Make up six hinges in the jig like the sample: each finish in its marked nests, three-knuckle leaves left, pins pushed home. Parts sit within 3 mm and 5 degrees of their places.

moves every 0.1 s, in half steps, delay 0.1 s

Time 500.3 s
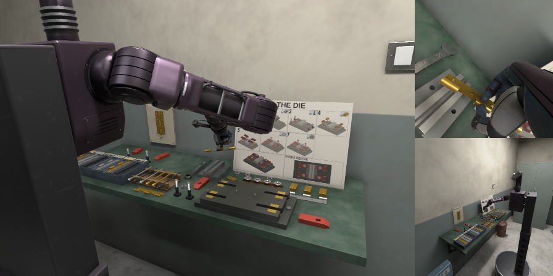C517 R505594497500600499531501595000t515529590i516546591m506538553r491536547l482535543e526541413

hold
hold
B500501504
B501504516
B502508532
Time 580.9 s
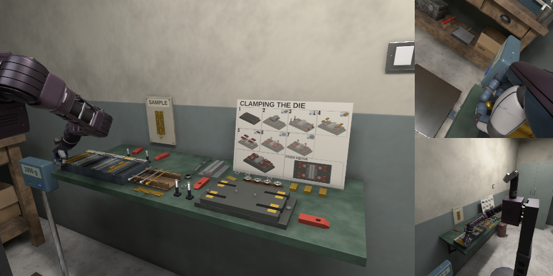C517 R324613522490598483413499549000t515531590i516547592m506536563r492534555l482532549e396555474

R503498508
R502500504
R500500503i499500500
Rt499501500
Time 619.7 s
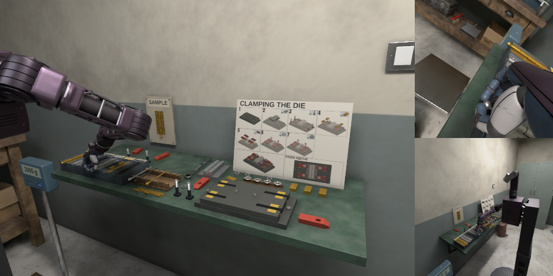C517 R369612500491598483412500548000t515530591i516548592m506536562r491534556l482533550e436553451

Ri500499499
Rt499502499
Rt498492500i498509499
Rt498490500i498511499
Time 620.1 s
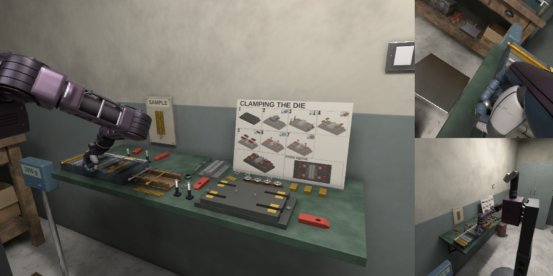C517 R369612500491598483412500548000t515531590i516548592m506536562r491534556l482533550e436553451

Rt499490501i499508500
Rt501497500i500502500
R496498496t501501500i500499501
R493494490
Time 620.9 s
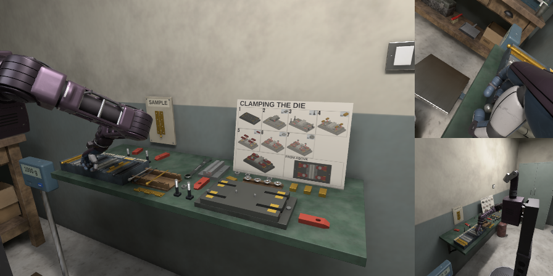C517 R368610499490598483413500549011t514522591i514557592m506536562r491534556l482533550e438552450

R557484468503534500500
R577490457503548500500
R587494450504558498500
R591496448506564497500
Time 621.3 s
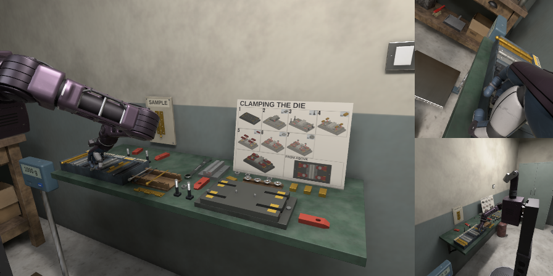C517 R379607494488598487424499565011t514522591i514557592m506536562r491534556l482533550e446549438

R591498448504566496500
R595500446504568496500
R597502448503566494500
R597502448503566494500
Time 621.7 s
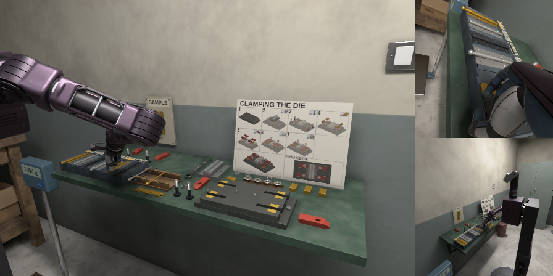C517 R397607484486599496459498591011t514522591i514557592m506536562r491534556l482533550e453546415

R595500449501566496500
R593502449501566496500
R588504451500566494500
R586508454501564493500
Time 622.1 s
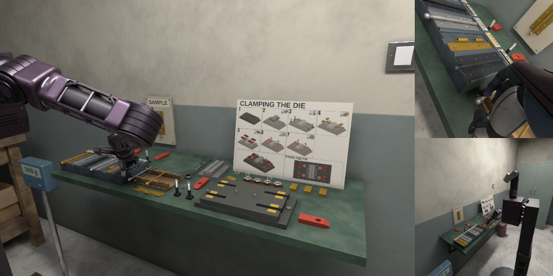C517 R416607474489599503501498600011t514522591i514557592m506536562r491534556l482533550e455540397

R578514460500556494500
R562518468501544496500
R544522478500532497500
R526524486500522497500
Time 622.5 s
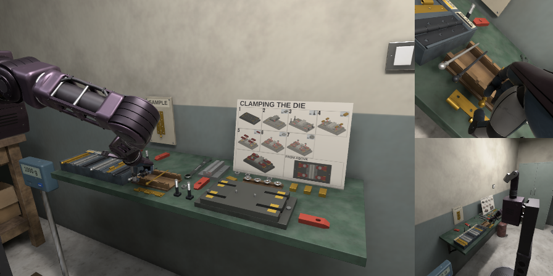C517 R431609467493600506537497593011t514522591i514557592m506536562r491534556l482533550e454535389

R512522492499512499500
R503512497499506499500
hold
R499500501
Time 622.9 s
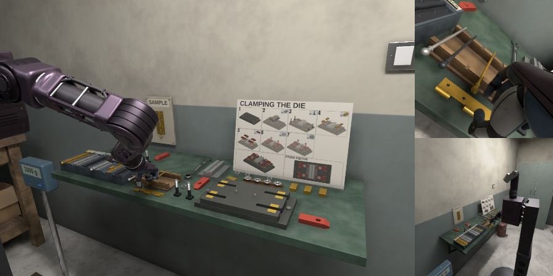C517 R435613465495600507546496588011t514522591i514557592m506536562r491534556l482533550e454536389

hold
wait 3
R500498503
hold
hold
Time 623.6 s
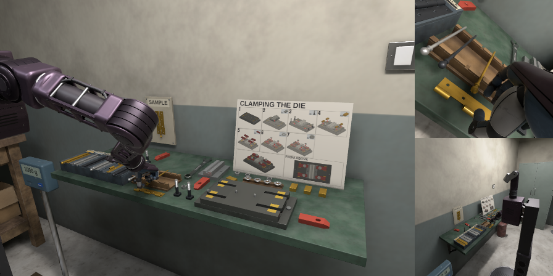C517 R435613465495600507547496588011t514522591i514557592m506536562r491534556l482533550e454537389

hold
R497508500e502500504
R497516500
R499526501500498500500
R500530500
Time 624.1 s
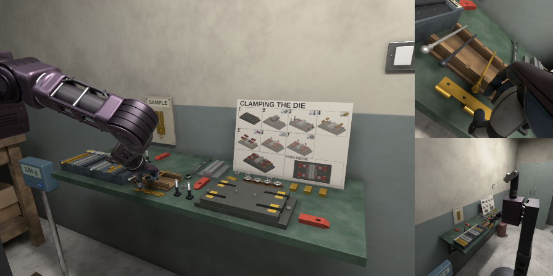C517 R435614465496600507547496588011t514522591i514557592m506536562r491534556l482533550e454537389

R500530500
R497526500
R497520500
R497514500
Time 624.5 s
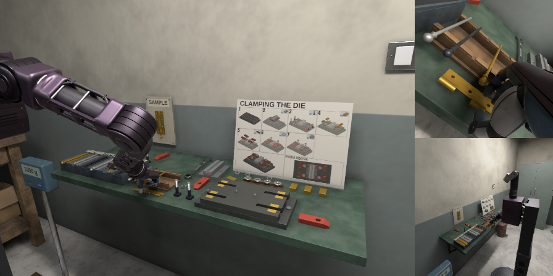C517 R436620465495600506546496589011t514522591i514557592m506536562r491534556l482533550e452541390

R499510501
R499508501
hold
hold
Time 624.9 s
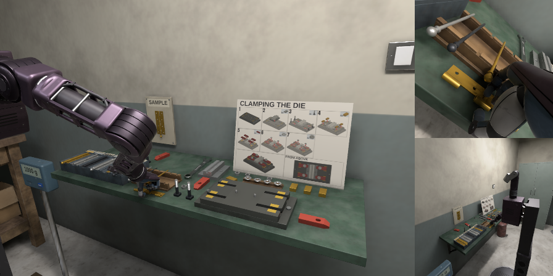C517 R435622465495600507546496589011t514522591i514556591m506536562r491534556l482533550e452542390

hold
Rt500504500i500496501
hold
Ri500496501
Rt500502500i500496501
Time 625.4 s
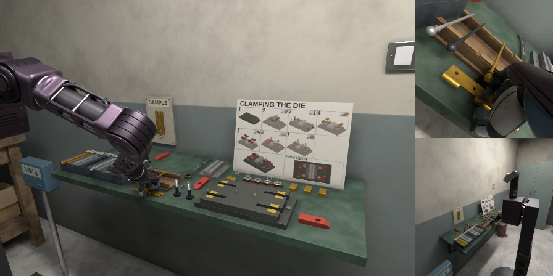C517 R435622465495600507546496589006t514526591i515552591m506536562r491534556l482533550e452542390

Rt500502500i500496501
Rt500497500i500496501
Ri501496501
Rt500500499i500500501
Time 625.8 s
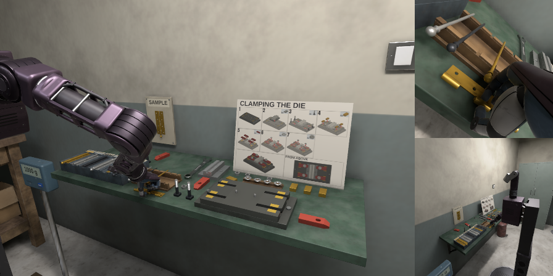C517 R436622465495600507546496589003t514526591i515547591m506536562r491534556l482533550e452542390

Rt500504498i500499499m500500499r500500499l500500499
Rt500506498i500498498m500500497r500500497l500500498
hold
Rt501505499i501496499m500500497l501500498
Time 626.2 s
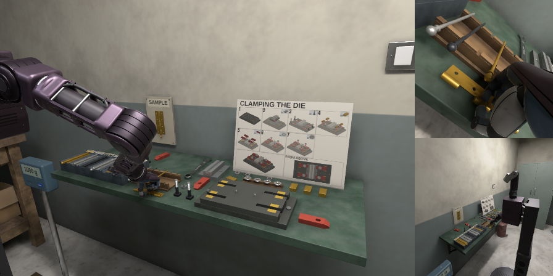C517 R435622465495600507546496589001t514528589i516546590m506536560r491534554l482533549e452542390

Rm500500497r500500498l501500498
Rr500500498
Rm500500497r500500498l500500498
Rr500500498l500500498
hold
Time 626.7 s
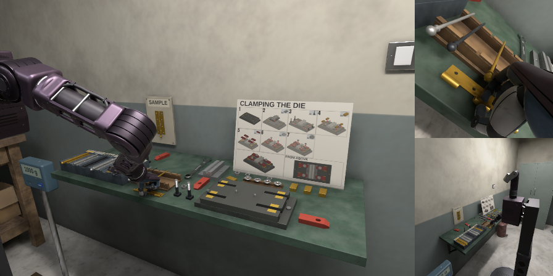C517 R436622465495600507546496589000t515528590i516546591m506536555r492534551l482533546e452542390

Rm500501498r500500498l500500498
R497500500
R497496500
R496492496m500501499r500501499l500501499
R494490492
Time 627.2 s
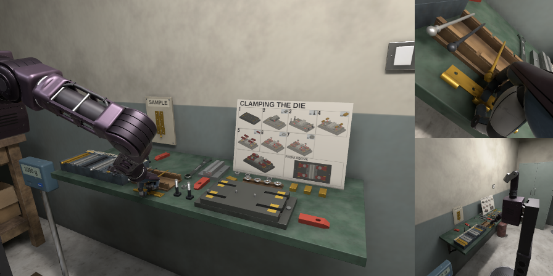C517 R435622465495600506546496589000t515529590i516546591m506537553r492534549l482533544e452542390

R491486489t500505498i500495497r500501499
R490486488
R490482488
R492480488
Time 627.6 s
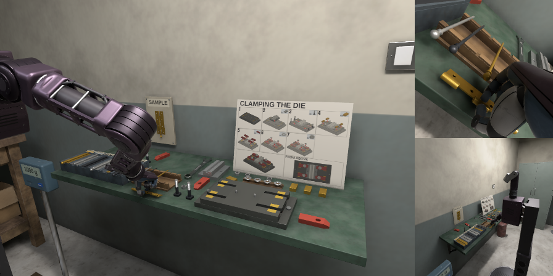C517 R434619462495600507546496589001t515529590i516546591m506538553r492535548l482534543e452540389

R494474492r500501499l500501500
R496472496
R496466499500498500500
R493462505500492500500
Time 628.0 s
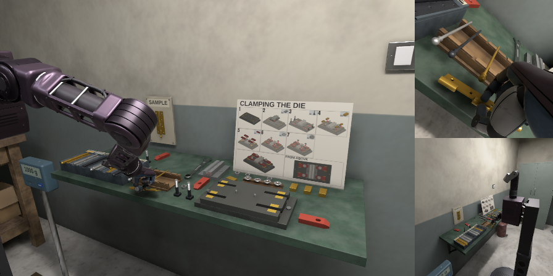C517 R433615461495600506546496589000t515529590i516546591m506538553r492536547l482535543e453536387

R487458518500482500500
R475456534500468503500
R462460550502454504500
R452468562502444504500
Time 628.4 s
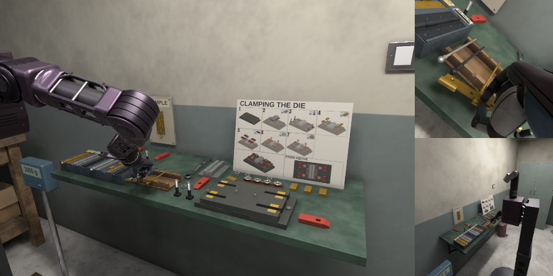C517 R430607464494600506532497595000t515529590i516546591m506538553r492536547l482535543e455532388

R445480569503438506500
R444488573503436506500
R442494575502436504500
R441498576502436504500
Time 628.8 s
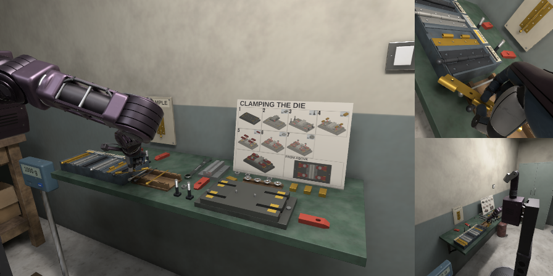C517 R420603477488599503493496600000t515529590i516546591m506538553r492536547l482535543e456536395

R440500575502436504500
R440500575500436506500e497514606
R442498572499436504500
R444498573499436504500
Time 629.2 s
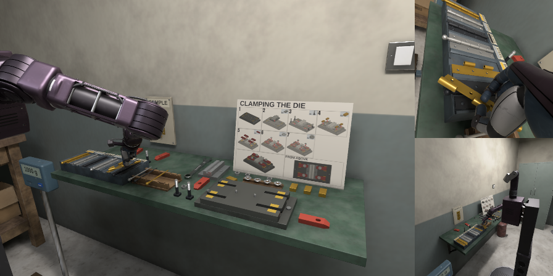C517 R408603491485599498453495588000t515529590i516546591m506538553r492536547l482535543e456541413

R444502570499436504500
R445504566499440504500
R449504559499450504500
R458506549500462503500
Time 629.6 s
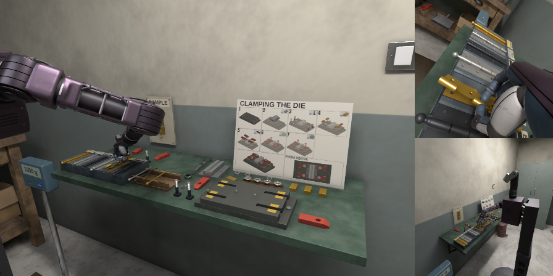C517 R398604504485598490422494562000t515529590i516546591m506538553r492536547l482535543e450545435

R470510532500474500500
R480510522500482500500
R489506509
R494502503
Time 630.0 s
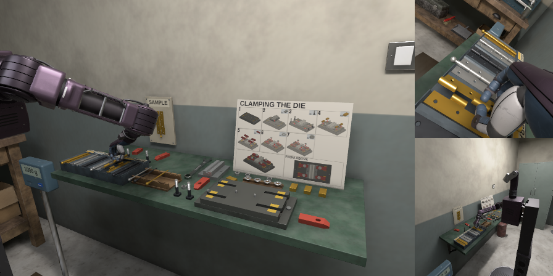C517 R393606510485598487413493548000t515529590i516546591m506538553r492536547l482535543e443548446

hold
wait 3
R497500497
hold
R497498497
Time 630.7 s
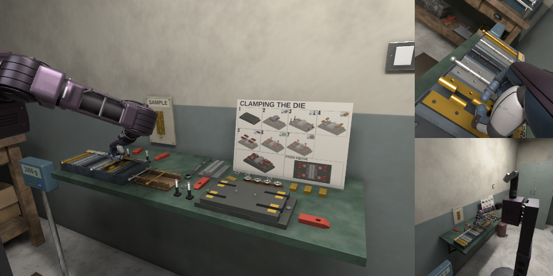C517 R393606510485598487412493548000t515529590i516546591m506538553r492536547l482535543e442548447

hold
hold
hold
R497504500499498501500
R497510500496498504500
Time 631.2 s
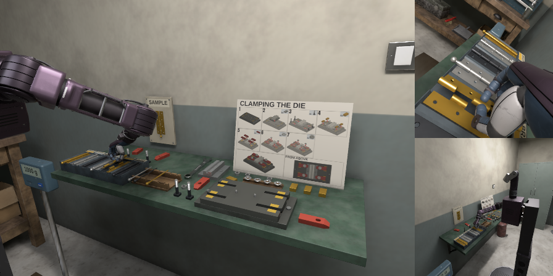C517 R393606510485598487412493548000t515529590i516546591m506538553r492536547l482535543e442548447

R497512500
R499512499
hold
hold
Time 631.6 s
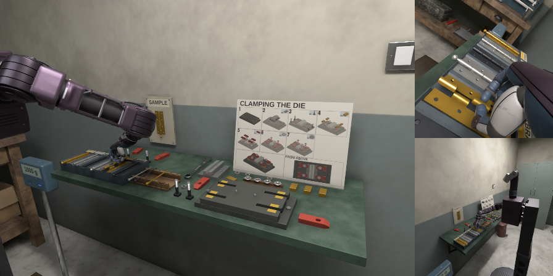C517 R393608510484598485412492547000t515529590i516546591m506538553r492536547l482535543e441550448

Ri501494497
hold
hold
R497502500
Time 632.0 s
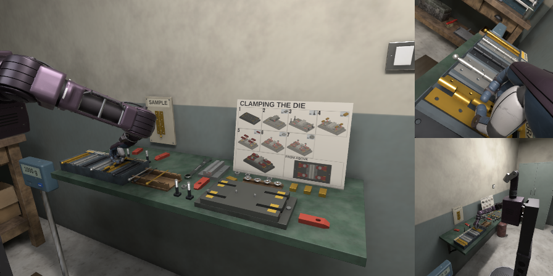C517 R393609510484598485412492547000t515529590i516545592m506538553r492536547l482535543e441550448

R496504499499498499500
R496506499
R497506500
R497506500
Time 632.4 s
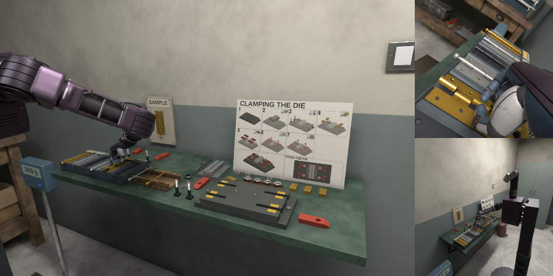C517 R392609510484598485412493546000t515529590i516545592m506538553r492536547l482535543e440550448

R499506499
hold
hold
hold
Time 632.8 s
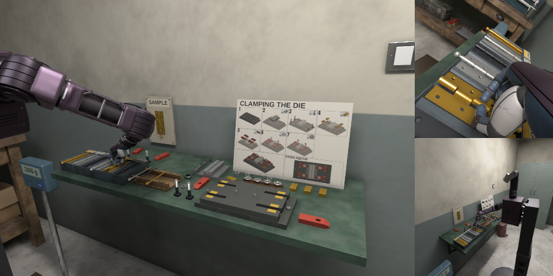C517 R392610510484598485412493546000t515529590i516545592m506538553r492536547l482535543e440551448

R499502499
R499506499
R499508499
hold
R497502500
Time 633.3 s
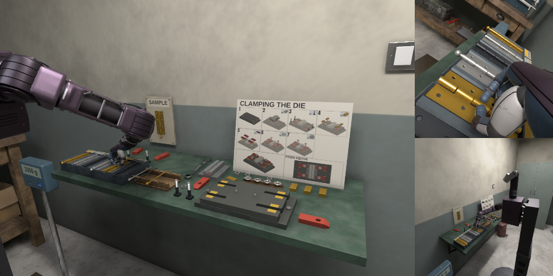C517 R392611510484598485412493546001t514528591i516545591m506538553r492536547l482535543e439551448

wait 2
Rt500503499i501497498
Rt500501500i500499500
Rt500498500i500502500
Rt500495500i499504500
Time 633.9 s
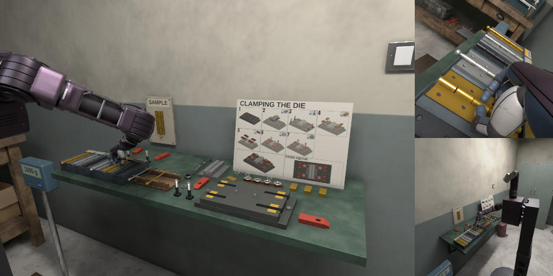C517 R392611510484598485412493547001t515528591i516545591m506538553r492536547l482535543e439551448

Rt500493501i499509500m500499502r500500501l500500501
Rt500493501m500500505r500497503l500500503
Rt499495501m500500505r500499505l500499503
Rm499500505r500499503l501498505
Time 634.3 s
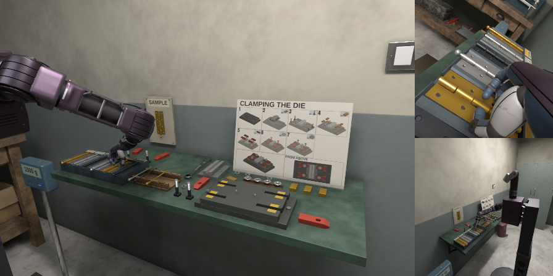C517 R392611510484598485412493547009t515523590i515553591m506537555r492535548l481535544e439551448

R499500499m499499504r500500502l501498503
R499496499m500499504r500500502l500500501
R501490499m500500502r500500502l500500502
R504484496m500500502
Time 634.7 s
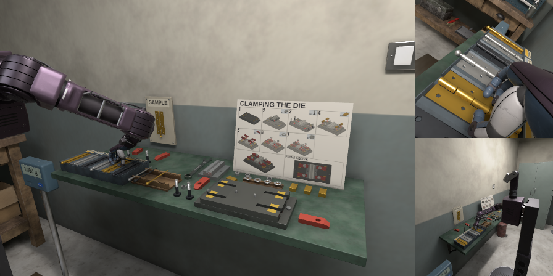C517 R392611510485598484412493546012t514521591i515555591m505537561r492534552l482533548e439551448

R511482491t500503500m500500501r500500502l500500501
R521484484t501504500l500500501
R537486474
R555488464500502497500e534480460
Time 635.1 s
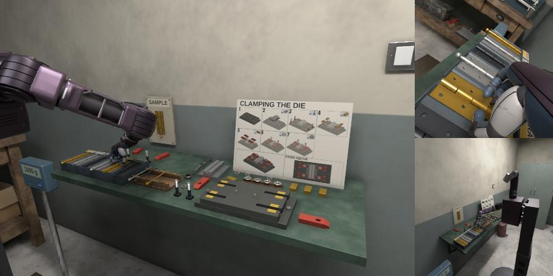C517 R395608509484598485412493547010t514523591i515555591m505537562r492534555l482533550e442550446

R573492453498502496500e538476450
R587494444e538476440
R596498436498500496500e535478435
R599498436498500496500
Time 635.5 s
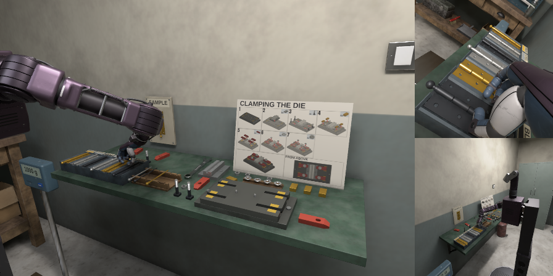C517 R408607501486598484412495547009t515524591i515555591m505537562r492534555l482533550e448546437

R598498438497500494500
R592500441497500494500
R580500448
R562500459500500497500
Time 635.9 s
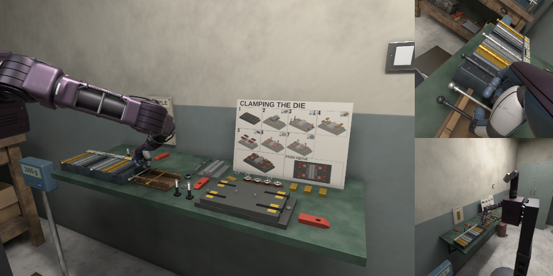C517 R427607489489598484412498548009t515524591i515555591m505537562r492534555l482533550e454542426

R545498468500500497500
R532498477
R521498486
R508500494
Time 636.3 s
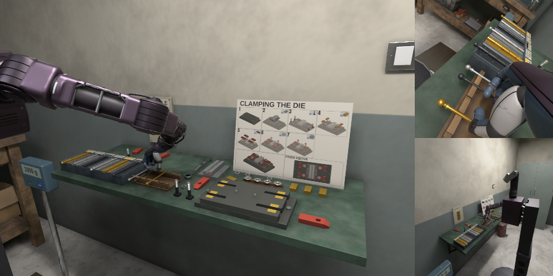C517 R438607482490598484412499548009t515524591i515555591m505537562r492534555l482533550e455540420

R501500499
hold
hold
R499506499t500500499i500499499
R500514500499500499500t500503498i501496498m500500498r500500499l501500498
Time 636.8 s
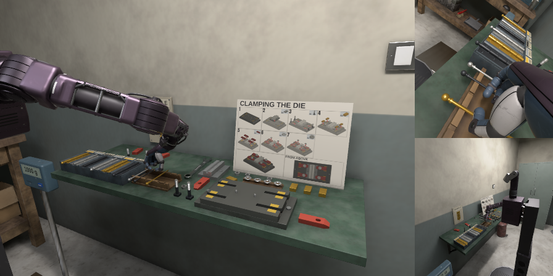C517 R439607482490598484412499548009t515524591i515555591m505537562r492534555l482533550e456540420

R500524500t500500499i500499500m499500500r500500501l501500500
R500530500t500502500i500497500m500500499r500500499l500500499
R497530500t499499501i499501501m500500501r500500501l500500501
R497524500t500500501
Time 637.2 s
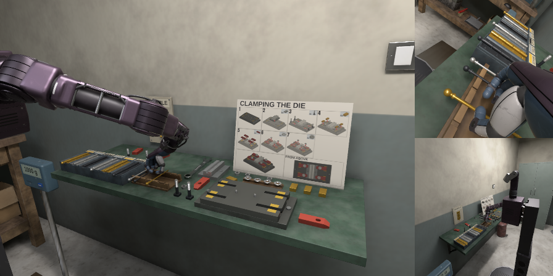C517 R440611482491598483412500548006t515525590i515553591m505536561r492534555l482533550e455542421

R497518500
R497514500e499500507
R499510499
R499506499
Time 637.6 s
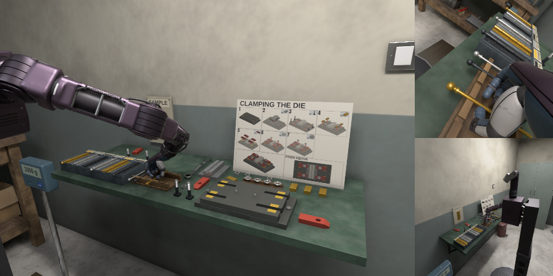C517 R439615482491598483412500548007t515525591i515553591m505536562r492534556l482533550e454544423

hold
hold
hold
Rt500505500i501495500
hold
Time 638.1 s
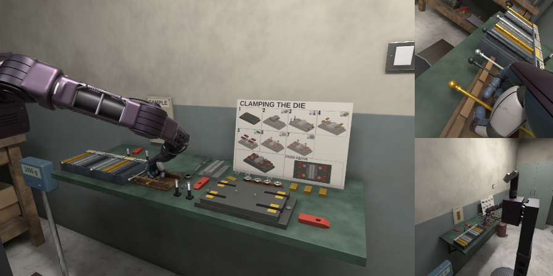C517 R440616481491598483412500548007t515525591i515553591m505536562r492534556l482533550e454543423

Ri501495500
Rt500502500i500495500
Rt500502500i500495500
Rt500503500i501495500
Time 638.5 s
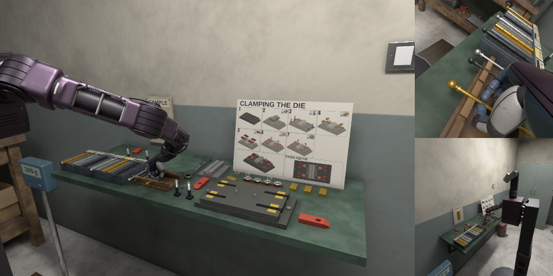C517 R440616481491598483412500548000t515530591i516547592m505536562r492534556l482533550e454543423

Rt500504500
Rt500500499i500499499
Rt500501498i500498498m500500499r500500498l500500498
Rm500500497
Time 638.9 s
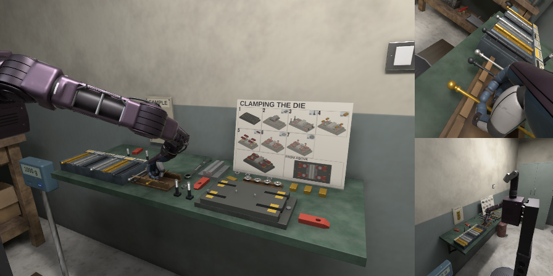C517 R440616482491598483412500548000t515531591i516545592m505536562r492534556l482533550e454543423

Rt500503499i500497499r500500497l500500498
Rt500502500m500500497l500500498
hold
Rr500501499
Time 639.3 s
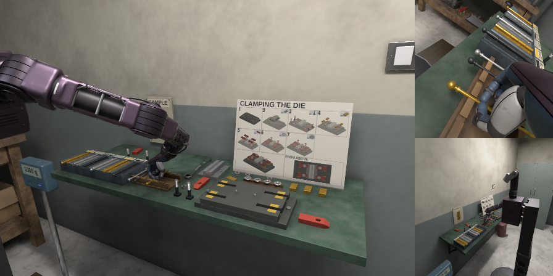C517 R439616482491598483412500548000t515532590i516544592m505537559r492534552l482533548e454543423

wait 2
R497498500
R497496500
R497490500
R499484499
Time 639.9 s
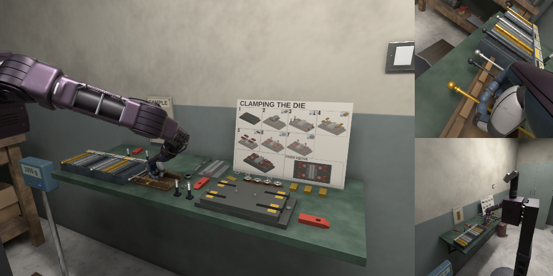C517 R439615482491598483412500548000t515532591i516544592m505537558r492535552l482533547e454543423

R497478500
R492472500
R480464498
R464460494
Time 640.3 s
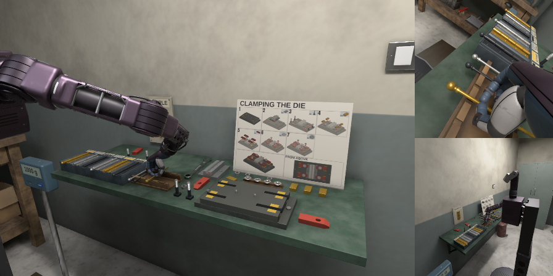C517 R439612482491598483412500548000t515532591i516544592m505537558r492535552l482533547e455541422

R436460493
R410464491
R388474489499500501500
R378486488
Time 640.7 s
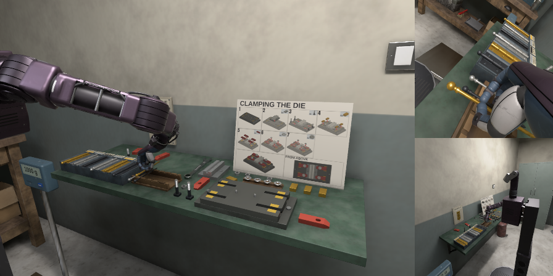C517 R429605480491598483412500548000t515532591i516544592m505537558r492535552l482533547e456538418

R371494487499500501500
R371498487e494514519
R373500487
R373500487499500501500
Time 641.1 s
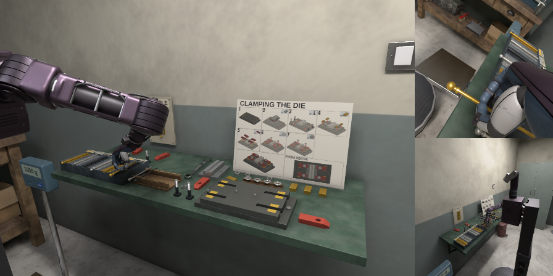C517 R405603478491598482412501548000t515532591i516544592m505537558r492535552l482533547e456540419

R379504487
R386510488
R406516490
R429520492
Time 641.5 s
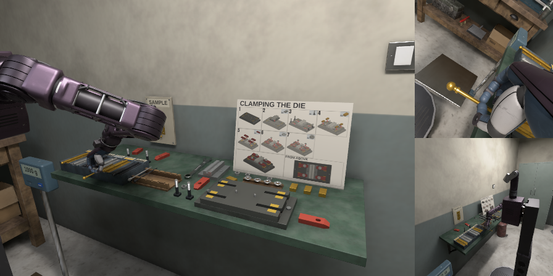C517 R383604475491598482412501548000t515532591i516544592m505537558r492535552l482533547e451547427

R456524495
R473524497
R489516498
R496508499
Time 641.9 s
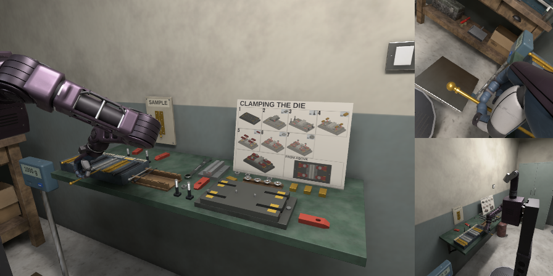C517 R372608474491598481412501548000t515532591i516544592m505537558r492535552l482533547e447553430

hold
R499500501
hold
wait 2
R499500501
